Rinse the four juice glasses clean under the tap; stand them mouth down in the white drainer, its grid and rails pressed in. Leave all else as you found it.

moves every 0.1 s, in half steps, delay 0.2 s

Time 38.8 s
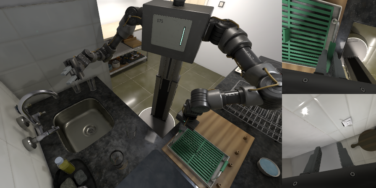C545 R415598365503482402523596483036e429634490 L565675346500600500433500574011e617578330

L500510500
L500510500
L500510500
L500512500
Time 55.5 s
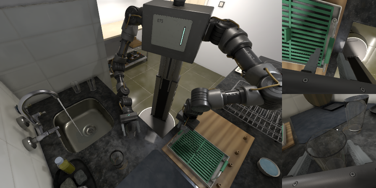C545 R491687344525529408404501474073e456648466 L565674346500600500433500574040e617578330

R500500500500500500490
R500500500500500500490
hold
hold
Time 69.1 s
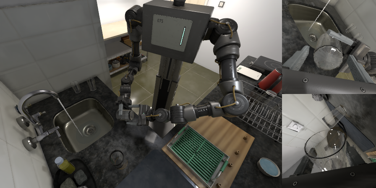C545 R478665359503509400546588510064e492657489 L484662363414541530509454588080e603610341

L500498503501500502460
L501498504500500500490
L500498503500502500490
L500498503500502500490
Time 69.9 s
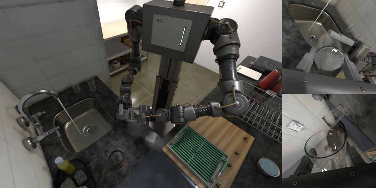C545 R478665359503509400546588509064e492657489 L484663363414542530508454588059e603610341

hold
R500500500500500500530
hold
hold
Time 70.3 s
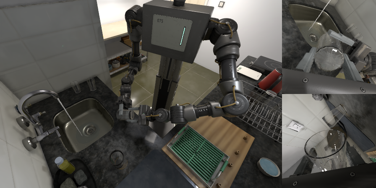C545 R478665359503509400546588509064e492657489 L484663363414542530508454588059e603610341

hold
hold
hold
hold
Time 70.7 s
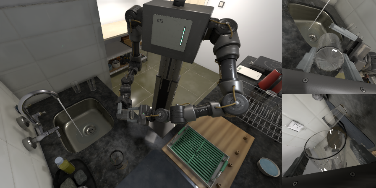C545 R478665359503509400546588509094e492657489 L484663363414542530509454588059e603610341

R500498513
R499496531
R498496560
R495494582501500502511
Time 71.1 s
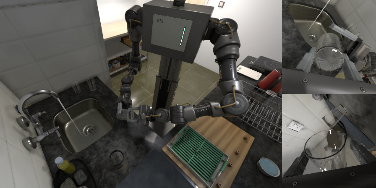C545 R478665360503509400546588509094e492656492 L484663363414541530509454588059e603610341

R477498595498510514500e518482589 L510494497499500498500
R454506598494520532500e531478587 L526486491498500494500
R431516598496528551500 L556474478496500488500
R416520597505528562500 L584464468495500481500
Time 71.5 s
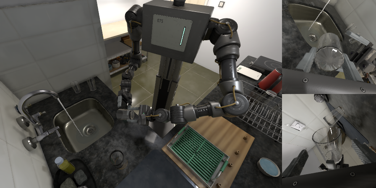C545 R475665376499509400541591507105e495653508 L485662363415542530508454589059e605608340

R409522602517526568500 L604458458493502475500e574418469
R407522606527524568500 L614458455491502472500e574408471
R410520609533522566500 L619462455490502470500e574406479
R411520614539520564500 L626468454489502469500
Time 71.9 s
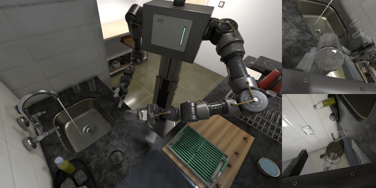C545 R461668393480508402506600507105e496649520 L499656357420553528503457590059e615598336

R413518614543518563500 L628474453489504469500
R413516614546518563500 L629480452487504467500
R415514616549518564500 L629486452487504467500
R415514616552518561500e519468541 L630492453487506467500e553436510
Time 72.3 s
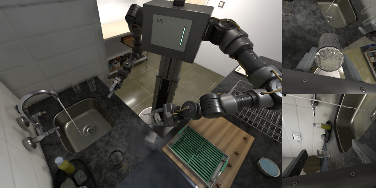C545 R441672419459521411462585537105e496640537 L527649347435572524496465594059e633578334

R416514617552518558500 L633500454486506465500
R417512619551518557500 L635506452486506465500
R420510616550518552500 L635514452486506465500
R424508608548516549500 L635522452486508465500
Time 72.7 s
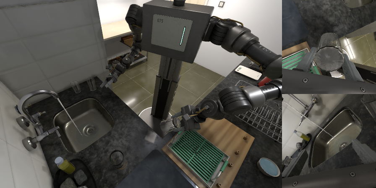C545 R425675442439528426440545566105e498633545 L552648337454587518492476597059e643568336

R440506586536512538500 L633528454486508465500e528478511
R458504560525508526500 L633534454485510467500e528482514
R479502531513506513500 L630540456485510467500
R491500512506504505500 L628548457485510467500
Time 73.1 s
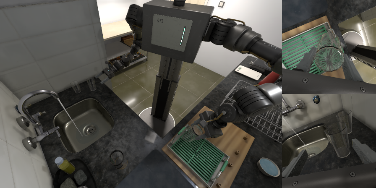C545 R412676460425526439439508579105e499631548 L575652329472595512493485599059e649564339

L610560463487508473500
R502500499500500500500 L588570470489508479500
L555568483493506485500
L524552492
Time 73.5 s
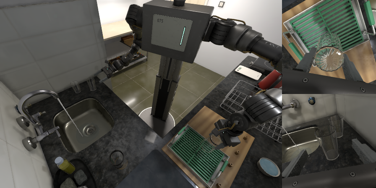C545 R410676464422526443441499581105e499631548 L601663320495600503498497600059e654566341

L506530498
hold
hold
hold
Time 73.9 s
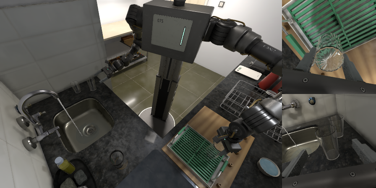C545 R410677464422526443441499581105e499631548 L606672318499600501500499600059e652570341

hold
R488504491 L498508501
R475510481 L498516501
R460516470 L498524501
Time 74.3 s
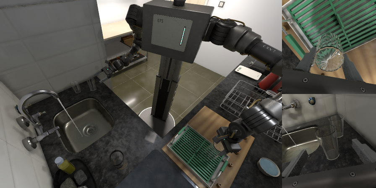C545 R410676464422526443441499581105e499631548 L606672318499600500500500600059e652570341

R452518464 L499524498e488508494
R448520459 L500524500
R451518459 L500520500497500500526
R459516466 L500514503
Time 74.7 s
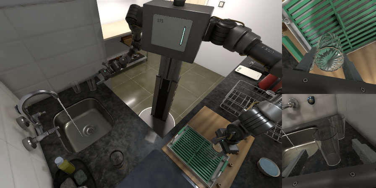C545 R403679459422525443441500581105e493635543 L606676319500600501500499600059e651572340

R469512476499500498460 L501510502500500500500
R483506485499500498460
R493502490500500500460
R499500498500500500460
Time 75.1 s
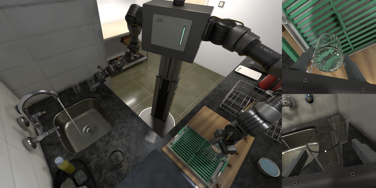C545 R394683452422525443441500581093e485640536 L606679319500600500500500600083e650573340

R500500503500500500460
R500500503500500500460
R500500500500500500490
R500500500500500500490
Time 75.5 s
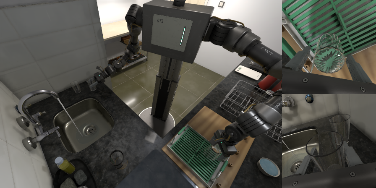C545 R393683451422525443441500581058e485641536 L606679319500600500500500600085e650573340

R502500499500500500490
R500500500
hold
hold
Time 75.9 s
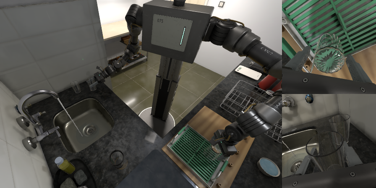C545 R393683451422525443441500581057e485640536 L606679318500600500500500600085e650573340

hold
hold
hold
hold
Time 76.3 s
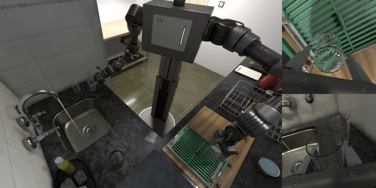C545 R393683451422525443441500581057e485641536 L606679319500600500500500600085e650573340

hold
hold
hold
hold
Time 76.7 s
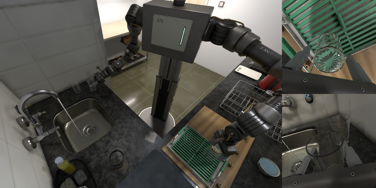C545 R393683451422525443441501581057e485641536 L606679319500600500500500600085e650573340

hold
hold
hold
hold
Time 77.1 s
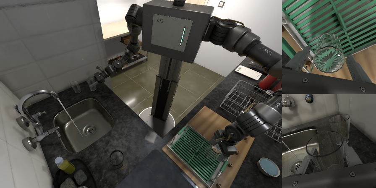C545 R393683451422525443441500581057e485641536 L606679319500600500500500600085e650573340

hold
hold
hold
hold
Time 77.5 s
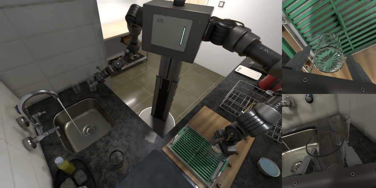C545 R393683451422525443441501581057e485641536 L606679319500600500500500600085e650573340

hold
hold
hold
hold
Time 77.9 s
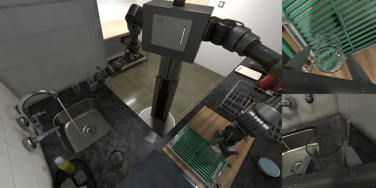C545 R393683451422525443441501581057e485641536 L606679319500600500500500600085e650573340

hold
hold
hold
hold
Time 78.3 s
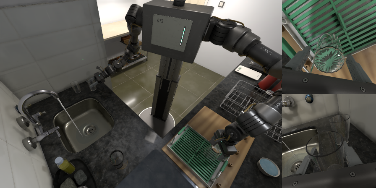C545 R393683451422525443441501581057e485641536 L606679319500600500500500600085e650573340

hold
hold
hold
hold
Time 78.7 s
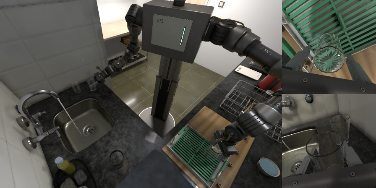C545 R393683451422525443441501581057e485641536 L606679319500600500500500600085e650573340

hold
hold
hold
hold
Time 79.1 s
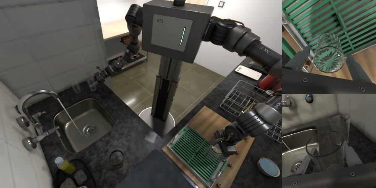C545 R393683451422525443441501581057e485641536 L606679319500600500500500600085e650573340

hold
hold
hold
hold
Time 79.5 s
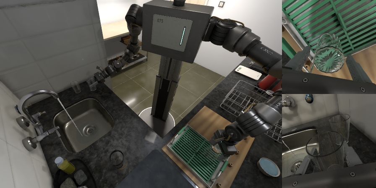C545 R393683451422525443441501581057e485641536 L606679319500600500500500600085e650573340

hold
hold
hold
hold
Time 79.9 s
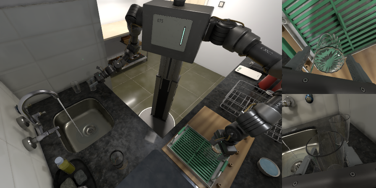C545 R393683451422525443441501581057e485641536 L606679319500600500500500600085e650573340

hold
hold
hold
R500482497 L500482500
